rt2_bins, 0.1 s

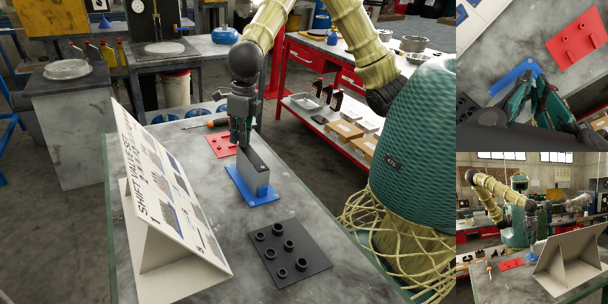R 668 -123 120, 2 -2 -100, -72 -69 0, 9. Camera 876 511 554, -21 -78 -59, -97 26 1

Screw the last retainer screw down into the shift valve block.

0 126 127 128 128 128 85 255
